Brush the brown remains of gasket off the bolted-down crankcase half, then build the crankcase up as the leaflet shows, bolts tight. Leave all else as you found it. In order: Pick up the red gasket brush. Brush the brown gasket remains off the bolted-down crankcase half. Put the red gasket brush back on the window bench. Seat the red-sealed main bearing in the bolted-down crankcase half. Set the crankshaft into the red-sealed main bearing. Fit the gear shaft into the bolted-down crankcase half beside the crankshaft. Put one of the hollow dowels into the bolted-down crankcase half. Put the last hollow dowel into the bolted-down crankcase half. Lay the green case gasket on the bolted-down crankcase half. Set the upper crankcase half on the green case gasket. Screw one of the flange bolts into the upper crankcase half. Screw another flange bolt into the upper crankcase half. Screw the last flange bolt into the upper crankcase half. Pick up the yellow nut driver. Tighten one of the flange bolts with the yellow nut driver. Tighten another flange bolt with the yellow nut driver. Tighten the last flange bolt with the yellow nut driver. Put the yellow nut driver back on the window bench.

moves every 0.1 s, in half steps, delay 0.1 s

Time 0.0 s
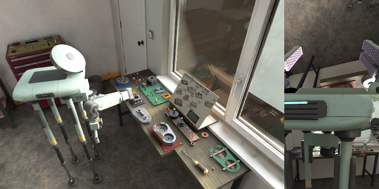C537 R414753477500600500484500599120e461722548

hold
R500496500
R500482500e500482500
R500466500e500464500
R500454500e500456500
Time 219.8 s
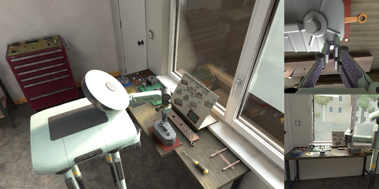C537 R534778537500600500474500596007e445734535

hold
hold
R500500500500500500521
hold
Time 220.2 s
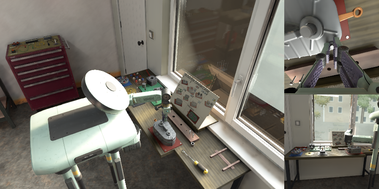C537 R534778537500600500484500599007e445734535

hold
R500502503
hold
hold
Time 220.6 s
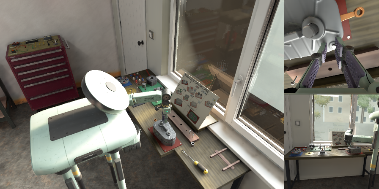C537 R534778536500600499484501599025e445734535

R500496500
R500484500
R501468499500496500500e500462497
R512450495500474500500e509430495
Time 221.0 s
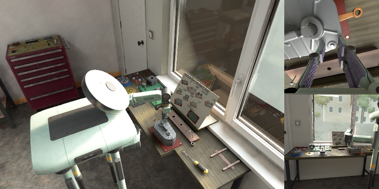C537 R534777537500600499484500599028e445733535

R525440488500448500500
R539458480501420499500
R548482475500398500500
R552498474500388500500
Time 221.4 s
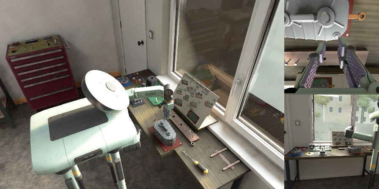C537 R539767534500600500450500586028e450720534

R552500474500388500500
R551500475500390500500e547474501
R552500474501388499500e548476499
R552502474501386499500
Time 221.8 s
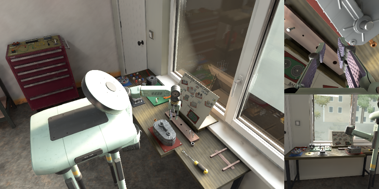C537 R550766528499600500402499519028e461713535

R551500473501386499500
R551498473500388497500e550478492
R552500474500388497500e554504500
R551500475499388499500e552512501
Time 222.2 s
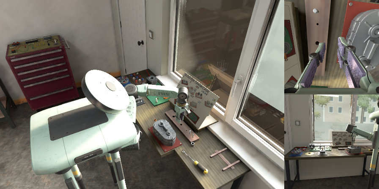C537 R562766522500600501422500438028e473707533

R551502475499388499500e551496494
R551510475501390499500e553506495
R549520474501392499500e551514497
R539542480500414500500
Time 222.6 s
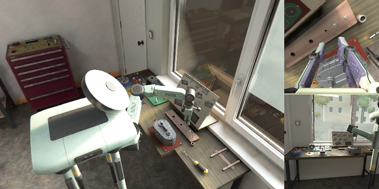C537 R573767517500600501495501400028e485708533

R526556487500438500500
R515550492500466497500
R506540497
R500520500500498500500
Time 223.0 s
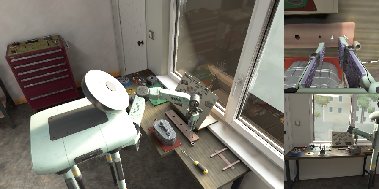C537 R580776514499600500541501409028e492711532

R500506500
R500500500
hold
R500502500500500500492
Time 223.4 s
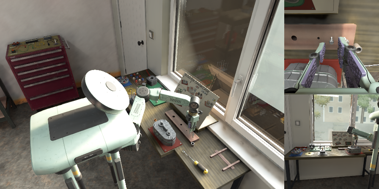C537 R580780513500600500544501410028e492713532

R500508500
R500516503
R500520503
R500518500
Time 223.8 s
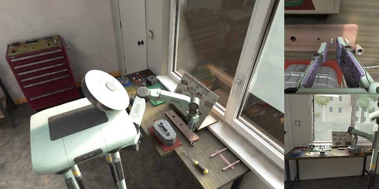C537 R580782514499600501544501410020e492713533

R500518500
R500516500
hold
hold
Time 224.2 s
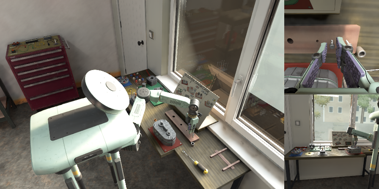C537 R580786514499600500544501410020e493715533

R500500500500500497488
hold
R499500501500500500500
hold
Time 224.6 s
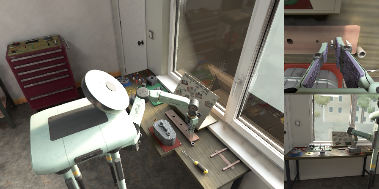C537 R580786514501600500544500410013e492715533

hold
hold
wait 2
R500484500
R500464500
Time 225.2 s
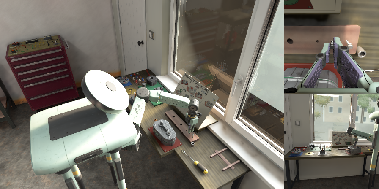C537 R580786514500600500544500410008e492715533

R500444500
R501430499
R500422500
R497420500500496500500
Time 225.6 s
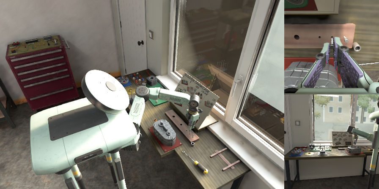C537 R580775514500600501543500410007e491710532

R484424501500488500500e487488498
R467432506499476501500e474496505
R440446511499452501500e443480503
R413462515500430500500e416484506
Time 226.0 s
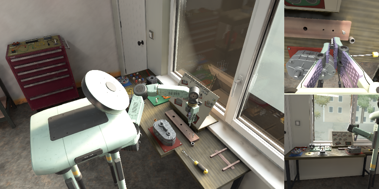C537 R576758514500600500552500415007e488706531

R393482519500418500500e395498507
R383496523499408501500e381492498
R382502522499408501500e381502492
R380502520499408501500e382512486
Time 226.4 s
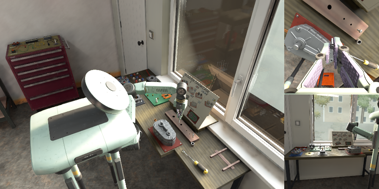C537 R554753518501600501591500459007e465703531

R382502522499406501500e380500469
R382502522499406501500e379486454
R389504518499412501500e389486447
R402512517499422501500e407518460
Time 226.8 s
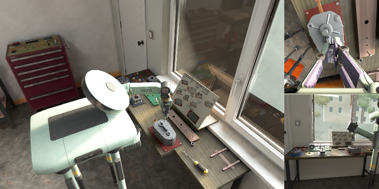C537 R528753523501600501596499528007e438703525

R427526512499442501500e432534476
R459538508499466501500e460526485
R480540505500484503500
R491536502501494501500
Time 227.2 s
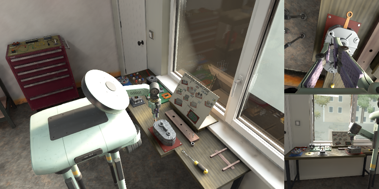C537 R512758525501600500575499567007e422707518

R499522501500498500500
R500506500
hold
hold
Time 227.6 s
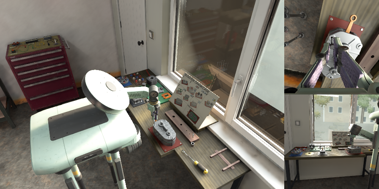C537 R511763526500600500573500569007e421709518

R500506500
R500514500
R500516500
R500514500
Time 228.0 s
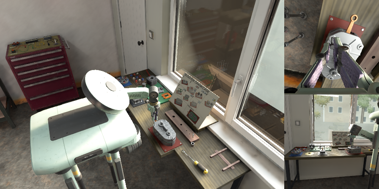C537 R511765526500600500573500569007e421709518

R500514500
R500512500
R500506500
hold
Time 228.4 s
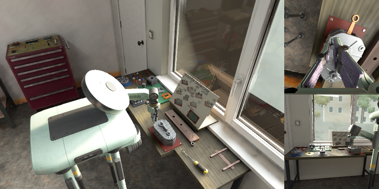C537 R511767526500600500573500569007e421710519

hold
R500512500
R500522500
R500528500
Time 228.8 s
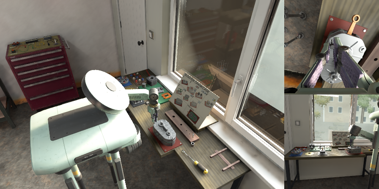C537 R511769526500600500573500569007e421711519

R500532500
R500530500
R500524500
R500518500
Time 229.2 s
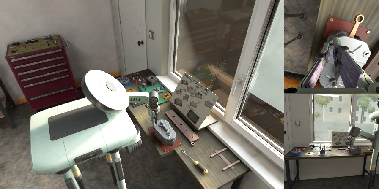C537 R511776526500600500573500569007e421714520

R500514500500508500500
R500508500500550500500
R499504501501594501500e502536511
R500504503501614501500
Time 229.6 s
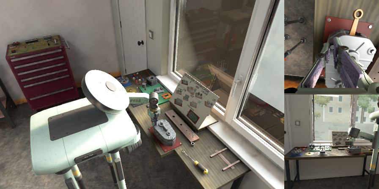C537 R511778526500600500588499548007e421716520

R500504503500616500500
R500504503500618500500
R500504503501616501500
R500504503501618501500
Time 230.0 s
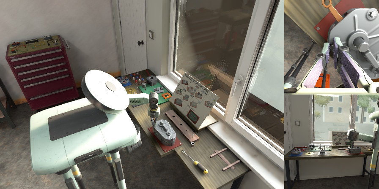C537 R511778526500600500593500463007e421724522

R500504503500616500500e504538507
R500504503500620500500e504522504
R500504503500618500500e501494499
R501504501501618501500
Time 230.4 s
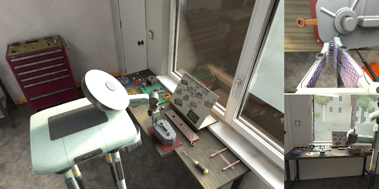C537 R511778526500600500531500405007e422730524

R501504501501616501500
R501504501500618500500e499494499
R501504501500618500500
R501504501501618501500
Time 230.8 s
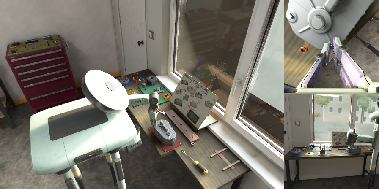C537 R512778526501600500446500416007e422729524

R501504501501618501500e504498502
R500504500500618500500e496482496
R500504500500616500500
R500504500501618501500
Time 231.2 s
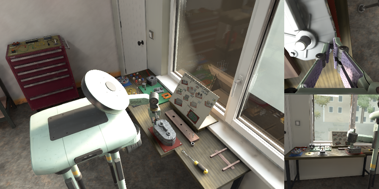C537 R512778526500600500401500489007e422729524

R500504500500616500500e501494499
R500504500500618500500
R499504501500618500500
R499504501501618501500
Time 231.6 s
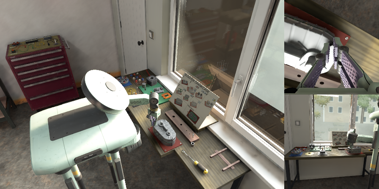C537 R512778526500600500428500569007e422730524

R499504501501608501500
R499504501500568500500
R499504501500526500500
hold
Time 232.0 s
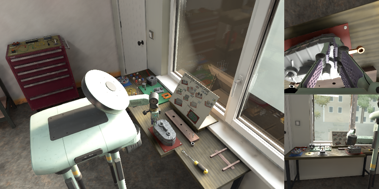C537 R512778526500600500483500598007e423735525

hold
R501500501500450500511
R501496501500400500500
R501496501500384500500e495464494
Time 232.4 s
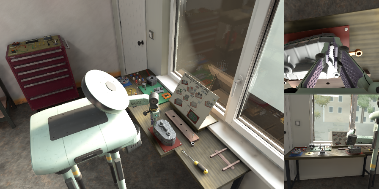C537 R512778525500600500459500591009e423734525

R498496504500380500500
R500498503500382500500
R501500501500382500500
R501500501500384500500
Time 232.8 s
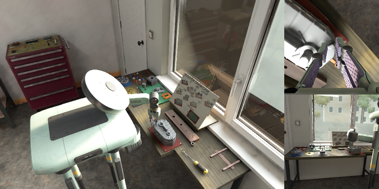C537 R512777526500600500403500525018e422726524

R500500503500382500500
R499500501500382500500
R499500501501382499500
R499500501501382499500
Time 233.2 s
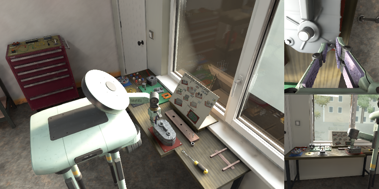C537 R512777526500600500420500440018e422719522

R499500501500380500500
R500498500499384499500e501454483
R499500499499384499500e499476490
R497500500500380500500e497496497
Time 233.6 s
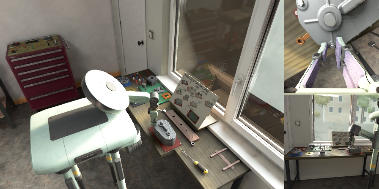C537 R512777526500600500498500400018e422710519

R499500501500382500500e497506500
R500500500500382500500e497504500
R499500499500380500500e499496499
R499500499500382500500e497500500
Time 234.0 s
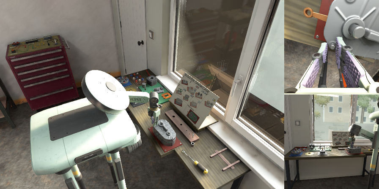C537 R511777526500600500577500436018e421709518

R499500499500382500500e499492496
R500500497500380500500e500504500
R500500497500380500490e499498499
R501500499500384500500e501508504
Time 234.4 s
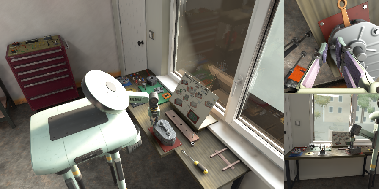C537 R511777526500600500598500520018e421709518

R500502500500396500500e500504503
R500502500500478500500
R499502501500570500500
R499502501500612500500
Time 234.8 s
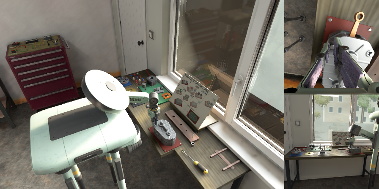C537 R511777526500600500583500556009e421710519

R499502501501620501497
R499502501501620501500e502526509
R499502501500620500500
R500502503500620500500
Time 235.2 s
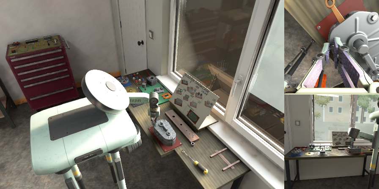C537 R511777526500600500595500470008e421717521

R500502503501620501500
R500502503501620501500
R500502503500620500500
R500502503500622500500
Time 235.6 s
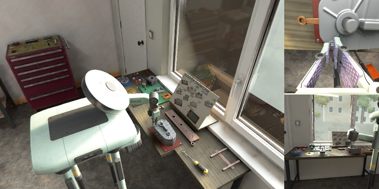C537 R512777526500600500536500407008e421724523

R500502503501620501500
R500502503501620501500e504514504
R500502503501620501500
R500502503501618501500e499488499
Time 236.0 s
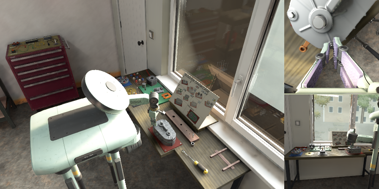C537 R512777526500600500449500414007e422730524

R500502503500620500500
R500502503500620500500e499510501
R501502501501618501500e500490500
R501502501503620500500e497484497
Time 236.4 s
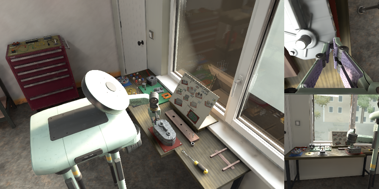C537 R512777526500600500401500486007e422730524

R499502501501620499500
R499502501500620500500e501512501
R499502501501618501500e499490499
R499502501501618501500
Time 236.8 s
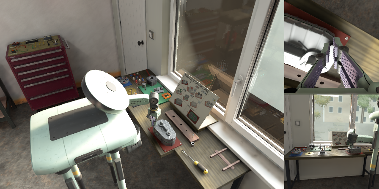C537 R512778526500600500427500569007e422730524

R499502501501612501500
R499502501500572500500
hold
hold
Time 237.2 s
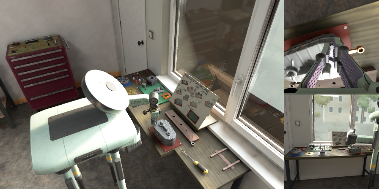C537 R511778525500600500483500598007e422732524

hold
R501500501501456501511
R501500501500408500500
R501500501501392499500
